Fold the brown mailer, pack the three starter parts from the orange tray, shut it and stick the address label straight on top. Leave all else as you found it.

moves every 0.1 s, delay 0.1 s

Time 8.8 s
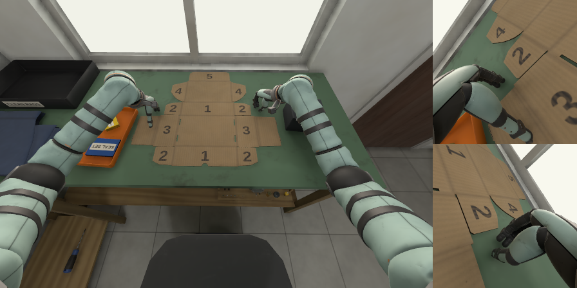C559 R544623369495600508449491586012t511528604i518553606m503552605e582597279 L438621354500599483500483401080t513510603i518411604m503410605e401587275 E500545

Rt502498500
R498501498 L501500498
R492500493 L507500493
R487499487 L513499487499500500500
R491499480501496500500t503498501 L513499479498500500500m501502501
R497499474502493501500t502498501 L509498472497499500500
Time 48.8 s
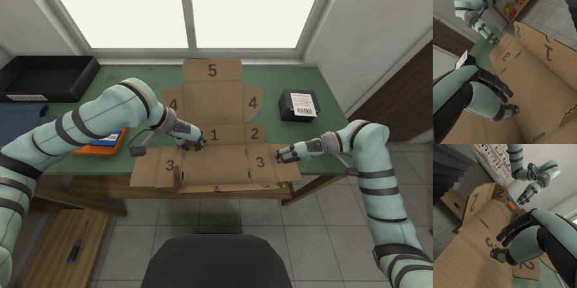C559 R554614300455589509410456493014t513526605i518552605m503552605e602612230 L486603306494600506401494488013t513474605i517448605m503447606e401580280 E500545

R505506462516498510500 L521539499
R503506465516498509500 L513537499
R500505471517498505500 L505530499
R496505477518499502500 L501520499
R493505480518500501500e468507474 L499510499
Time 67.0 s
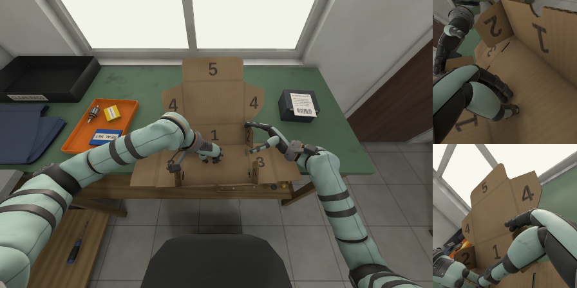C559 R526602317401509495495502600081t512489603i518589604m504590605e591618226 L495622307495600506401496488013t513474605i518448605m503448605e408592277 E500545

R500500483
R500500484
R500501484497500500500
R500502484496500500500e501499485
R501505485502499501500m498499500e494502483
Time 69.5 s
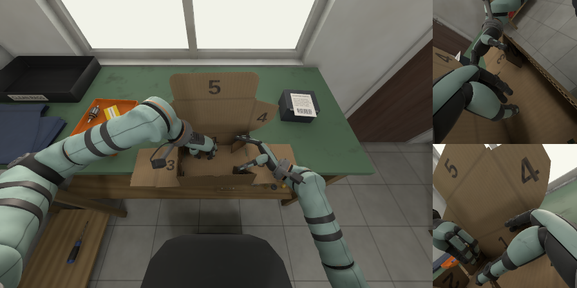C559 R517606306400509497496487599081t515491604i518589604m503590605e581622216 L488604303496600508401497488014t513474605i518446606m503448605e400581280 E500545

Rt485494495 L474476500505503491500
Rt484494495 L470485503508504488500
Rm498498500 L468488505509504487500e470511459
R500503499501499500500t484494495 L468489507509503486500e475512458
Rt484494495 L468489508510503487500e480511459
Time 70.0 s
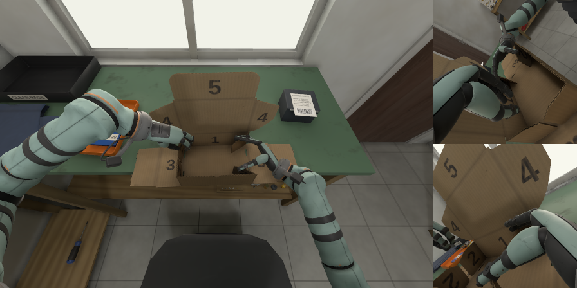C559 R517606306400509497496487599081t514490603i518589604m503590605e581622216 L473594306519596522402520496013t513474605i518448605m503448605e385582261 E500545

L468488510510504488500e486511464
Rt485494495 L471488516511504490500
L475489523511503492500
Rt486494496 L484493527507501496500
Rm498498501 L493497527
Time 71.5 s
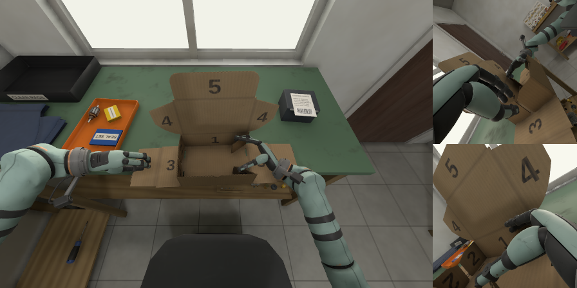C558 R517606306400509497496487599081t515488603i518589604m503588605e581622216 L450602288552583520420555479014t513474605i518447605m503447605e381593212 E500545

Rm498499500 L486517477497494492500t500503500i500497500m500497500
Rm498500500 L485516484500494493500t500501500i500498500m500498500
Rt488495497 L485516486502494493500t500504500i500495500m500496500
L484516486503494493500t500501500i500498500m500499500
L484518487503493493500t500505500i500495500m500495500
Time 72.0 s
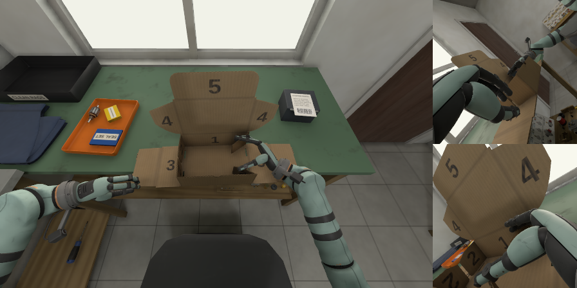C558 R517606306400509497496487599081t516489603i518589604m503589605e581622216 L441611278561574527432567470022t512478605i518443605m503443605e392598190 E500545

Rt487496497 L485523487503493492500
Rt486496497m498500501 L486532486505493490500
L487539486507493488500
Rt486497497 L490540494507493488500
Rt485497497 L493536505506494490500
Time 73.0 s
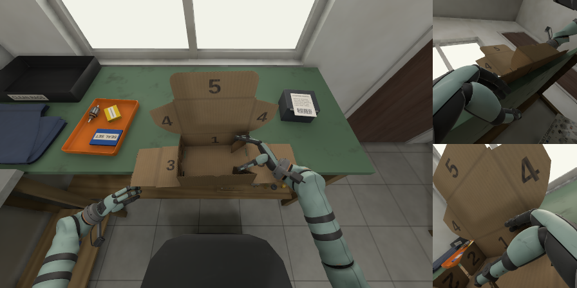C558 R517606307400509497496487599081t516489603i518589604m503590605e581622216 L432639285573547550462588473029t512482605i518440605m503439606e412614196 E500545

hold
Rm498498500
hold
L501498497
L501498486
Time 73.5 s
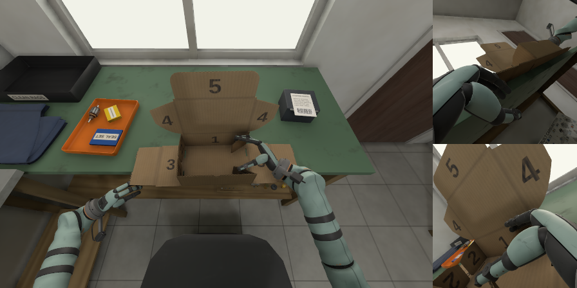C558 R517606307400509497496487599081t516489603i518589604m503589605e581622216 L432639286572547550461588473029t512482605i518440605m503439606e412614196 E500545

Rm498499500 L501496475500501501500m500500499
Rt486496496 L500487470498503503500
L500477471496504506500
Rt486495496 L505468485494505510500
Rt486496496 L510460500493507512500m500500501
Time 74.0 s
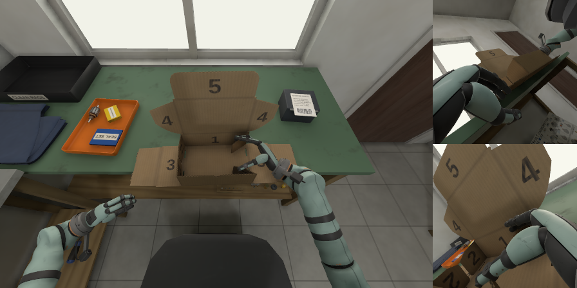C558 R517606307400509497496487599081t515489603i518589604m503590605e581622217 L433630273569557543451582470029t512482605i518440605m503440605e408606183 E500545

Rt487495497 L514457509493508512500
Rt488495497 L517457514494508512500
L521461517495509512500
Rt489495497 L526467520495511512500
L527470522496511511500
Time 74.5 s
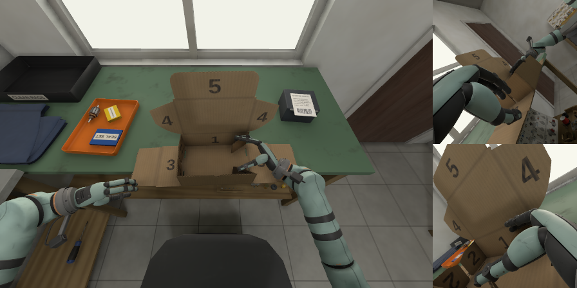C558 R517606307400509497496487599081t516489603i518589604m503589605e581622216 L443610281559577524428563472029t512482605i518440605m503439606e388596196 E500545

Rt487495497 L525472525499510511500
L520475529505509511500
Rt486496497 L515479532511507510500
L512481534513506509500
Rt485497497 L511482535513506509500
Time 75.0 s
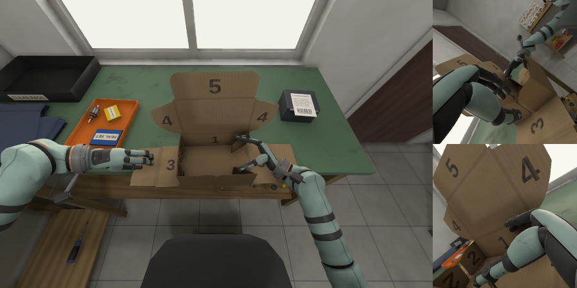C559 R517606306400509497496487599081t516488603i518589604m503589605e581622216 L452598295546586523414550488029t512482605i518440605m503439606e378591221 E500545

Rm498500501 L511482535513506509500
Rt484497497 L511483534513506509500
L508487531510504507500
Rm498499500 L504491528506502504500
L502495526503501501500
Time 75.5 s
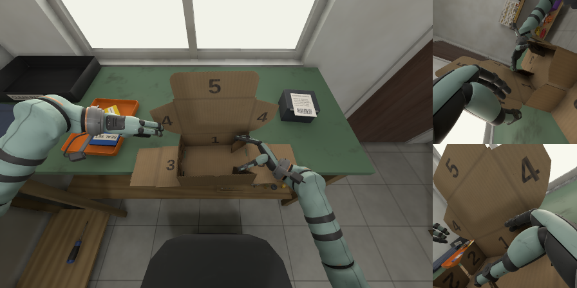C559 R517606306400509497496487599081t516489603i518589604m503590606e581622216 L456590316536586537407536507029t512482605i518440605m503439606e380586248 E500545

Rt484496496 L501498523
Rt483497496 L500499513
Rm498497500 L500500500499499500500
L496506479495497496500
Rt484496496m497496501 L492513460490494492500e490512457
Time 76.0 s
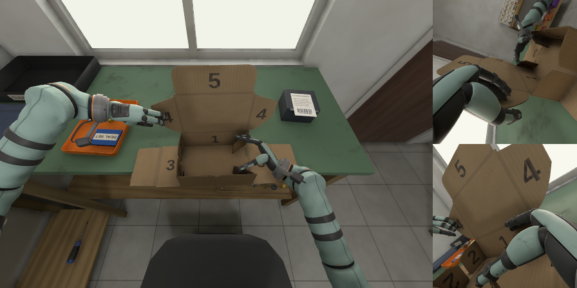C559 R517606306400508497496487599081t514490603i518589604m504591605e581622216 L455592318537586535408539504029t512482605i518440605m503440606e380586249 E500545

L490515451487494490500e491513446
Rt485496496m497497501 L490516450486494490500
Rt486495496 L490517450486494490500
L490518451487494490500
L485520458491492489500
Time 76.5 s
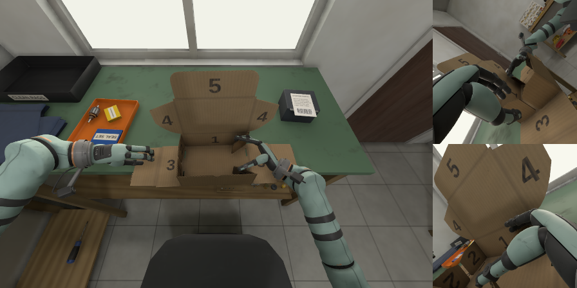C558 R518606306400509497495487599081t514489603i518589604m503589605e581622216 L450601291551584520418554482029t512482605i518440605m503440606e379591216 E500545

Rt487496496 L479525465496490488500
L474529470501489487500
Rt488496496m498499500 L472532475504489487500
Rt487496497 L476538479506490487500
Rt491495497 L481544482507491486500
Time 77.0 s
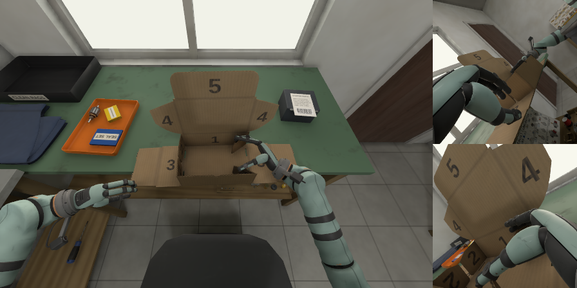C558 R517606307400509497496487599081t514489603i518589604m503589605e581622216 L438616277564571531436571469029t512482605i518440605m503440606e393597189 E500545

Rt492495497 L486545489507492486500
Rt490496497 L490542499507493487500
Rm498500500 L496533514506494490500
L500523526504496494500
Rt490497498 L500511529502498497500e509518529
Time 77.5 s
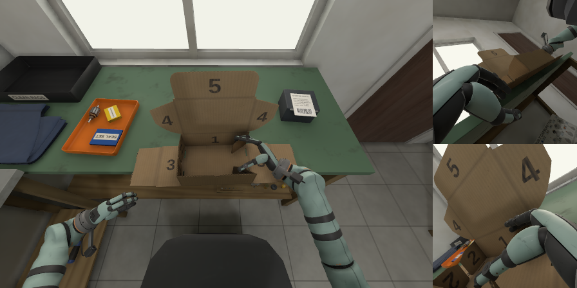C558 R517606307400509497496487599081t516488603i518589604m504589605e581622216 L432638280573548549461588473029t512482605i518440605m503440606e410611191 E500545

Rt491497498 L500502526e509515524
Rt491498498 L501499515e505508514
hold
Rt491498498m497500500
Rt492498498 L500499499
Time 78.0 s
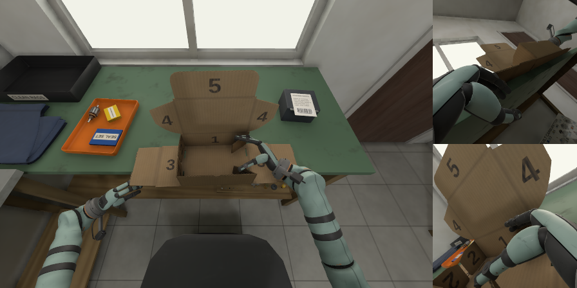C559 R517606306400509497495486599081t516488603i518589604m504590605e581622216 L432638287573547550461588474029t512482605i518440605m503440606e413615198 E500545

hold
Rt492496497
R501502501t493495497
R502501502t492494496
R502501502t492494496
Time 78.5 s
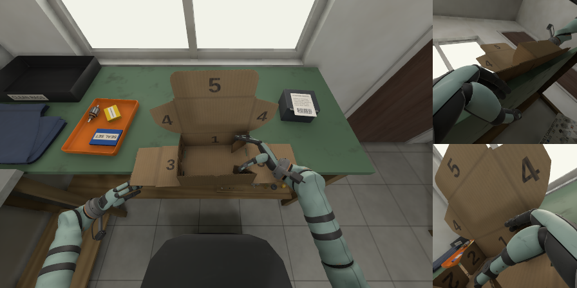C559 R518606307400509497495486599081t516487602i518589604m504590605e581622217 L432639287573547550461588473029t512482605i518440605m503440606e413615198 E500545

Rt492495497m497499500
hold
Rt493498498m496499500
Rt493499499
Rt493500499 L501497500
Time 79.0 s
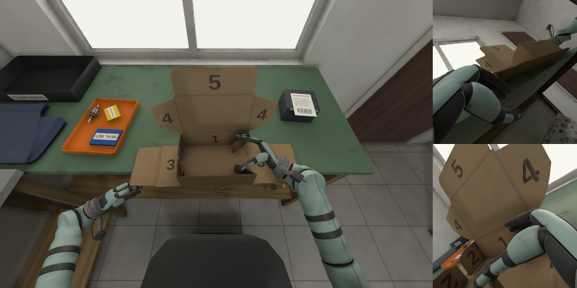C559 R518606307400509497495486599081t516486601i518589604m504589605e581622217 L432639287573547550461588473029t512482605i518440605m503440606e413615197 E500545

Rt493501499 L501489499499500501500
Rm497500501 L501481497498500503500t500502500i500498500m500498500
L500477498498500504500
L499475499497500505500
L499474502496501506500t500504499i500497500m500495499
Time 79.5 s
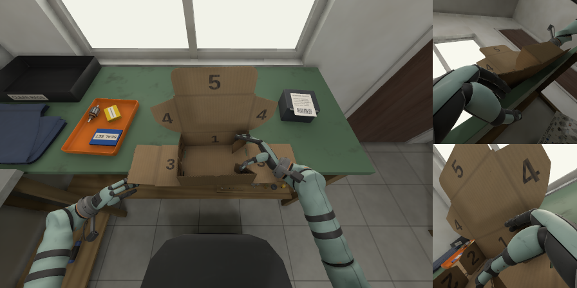C559 R518606307400509496495486599081t515488601i518589604m504590606e581622217 L432631286570552548457585471032t512483605i518438605m503438606e411613194 E500545

Rm496499500 L501473503496502507500t500501499i500499500m500496499
L503473502496504507500t500505500i500495500m500492499
L504473500496506507500t500502500i500498500m500495500
Rm496499499 L507472502496508507500t500507500i500494500m500491500
Rt493499499 L510471506496509508500t501503500i500498500m501495500
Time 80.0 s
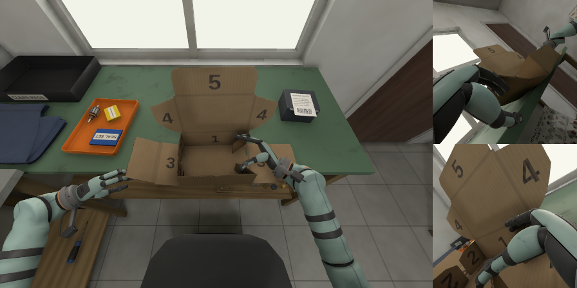C558 R518606307400509496495486599081t515488601i518589604m503590606e581622217 L433617287565565538443576467041t512487604i518434605m503432605e400606193 E500545

L514470510496511508500t501507500i500493500m501490500
L519469512497513508500t500502500i500498500m500495500
R501502500m497500500 L525472515500514507500t500506500i500494500m500491500
L529475517503514506500t500503500i500498500m500495500
L532479519504513505500t500504500i500496500m500494500
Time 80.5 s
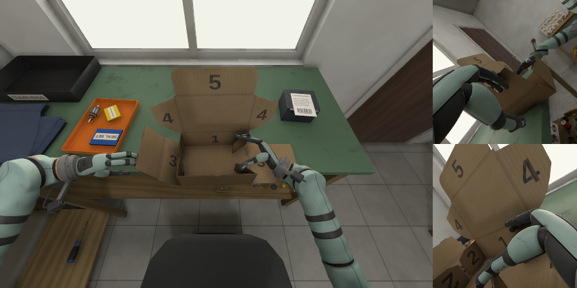C559 R518606307400509496495486599081t515488601i518589604m503590605e582622217 L444601294561577519425564483057t513494604i518427606m504422605e383597216 E500545

L534482519505512505500t500503500
L535486519506510505500m499498500
L532490517506508504500m499500500
L520494510504504502500m499501501
Lm500502501
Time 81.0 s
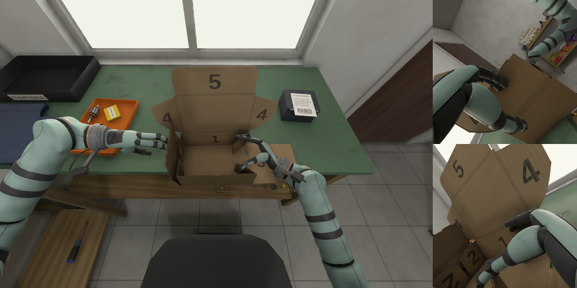C559 R518606307400509496495486599081t515488601i518589604m504590605e581622216 L460595303558580516419558501062t513497605i518425605m503420605e384596239 E500545

L501498499m500502501
Lm500503500
hold
L503499501m500502500
L510499506503500501500m500501500
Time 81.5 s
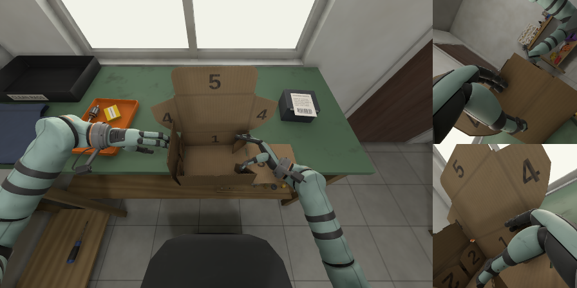C559 R518606307400509496495486599081t515489601i518589604m503590605e582622217 L460595303558580516419558501060t513497604i518425605m503424605e384596239 E500545

L518500512505500502500
Rm497499501 L522503513506500503500i500499500
L522506512506499504500t500499500i499500500
L520511511506499505500i500499500
L518515510505499505500t500498500i500501500m500502500
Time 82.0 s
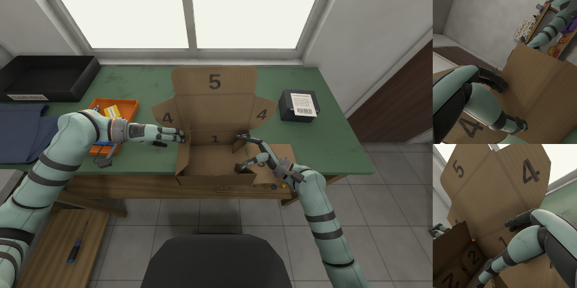C559 R518606307400509496495486599081t515489601i518589604m503590606e582622217 L471598311553581525415553507059t513497604i518425606m503424605e390599248 E500545

L516517508505498506500t500495500i500503500
L513519505506496509500t501488500i500508500m500504500
Rm496499500 L509518501507495512500t501478498i499515499m500508499
L506515498508495515500t501477497i499517499m500509499e504503500
L504512497506494515500t501485498i500511499m500505499e503502502
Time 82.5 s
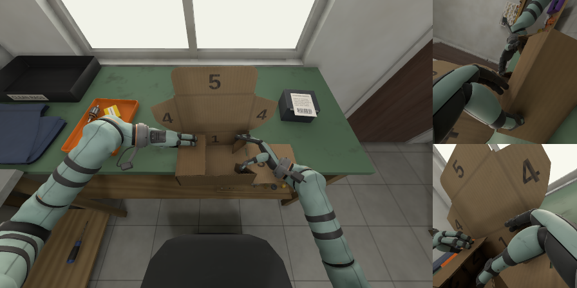C559 R518606307400509496495486599081t515489601i518589604m503590606e582622217 L476607313538585536408538507045t512488604i517431605m503430605e394602250 E500545

L504510498505494514500t503493500i500505500m501500500e503501505
Rm498498500 L503509498504495513500t505495500i500502500m500498500
L502507498503495511500
L501504498502497506500t504491499i500505499m500505500
Rm497499500 L501501499t503494499i501504499m500505500
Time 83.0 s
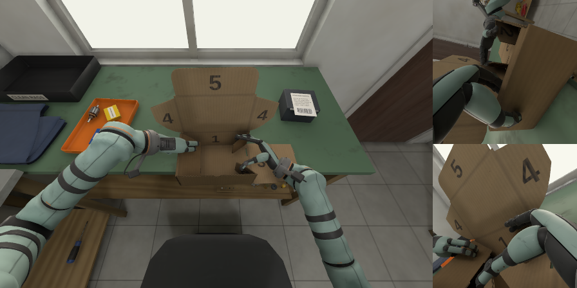C559 R518606307400509496495486599081t515488601i518589604m503589606e582622217 L475612313512588546401514499037t511484604i517436605m504433605e395601252 E500545

Rm497500500 Lt503496500i501502500m500504500
Rm497500499 Lt503498500i501500500
L501500499500500501500t502499500m500499500
L500502498501499503500t500499500
L500504498502498505500t501500500i500499500m500502500
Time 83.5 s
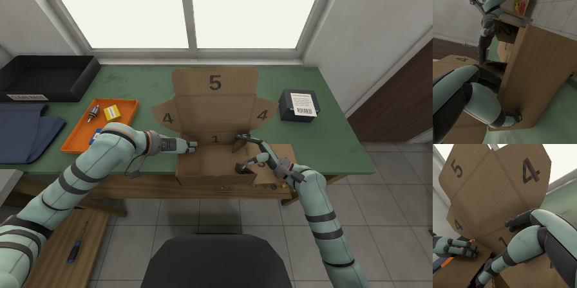C559 R518606307400509496495486599081t515488601i518589604m503589605e582622217 L475612313510587548401512498035t512485604i518436605m504436605e395602252 E500545

Rm497501500 L499505498502497505500t501492499i500504500
L498505498503497505500t502482496i500512498m500506499
L498504498503497505500t503470490i500520495m500509498
L498504498502497505500t504466486i499522493m500510497
L499503498502498504500
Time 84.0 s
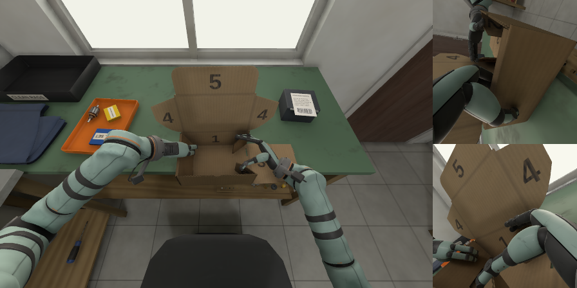C559 R518606307400509496495486599081t515487601i518589604m503591604e582622217 L474615312499585552400503493011t511471602i517449603m504445603e396603251 E500545

Rm498499501 L500502498502498504500t506473487i499515494m500508497
L499502499502499502500t505479490i500516494m500507498
Rm498498501 L497504500502500500500
Rm498497501 L496505501501501499500t506478489i501518493m500508498
L494506502501501499500t506477488i501520492m501510497
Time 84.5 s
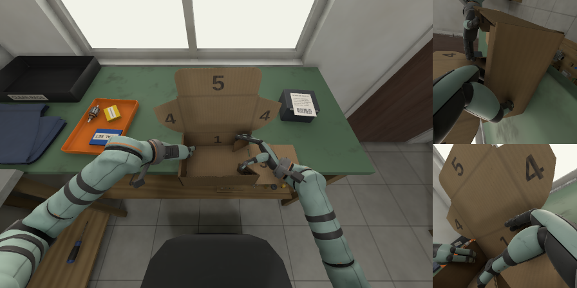C559 R518606307400509497495486599081t513489601i518589604m503591605e581622217 L473615312496583556400501492003t511465600i516449603m503448602e396604250 E500545

Rm498497501
Rt495497498m498497501 Lt506477487i502520492m501510497
Rm498497501 L496502502499500501500
L496498502
Rm498497500
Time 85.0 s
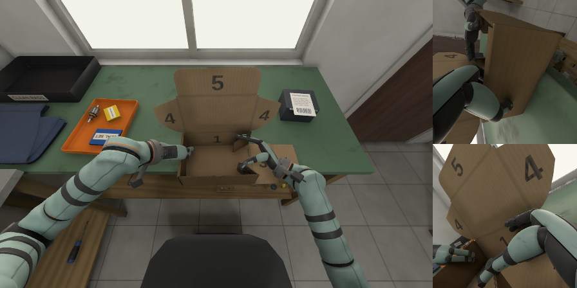C559 R518606307400509497496486599081t514490602i518589604m504590606e581622217 L472615312498583556400502493003t510464601i513449603m504448604e394603249 E500545

L497498501
Rm497498500
hold
Rt495496498 L498499500
Rm497500500
L499503500
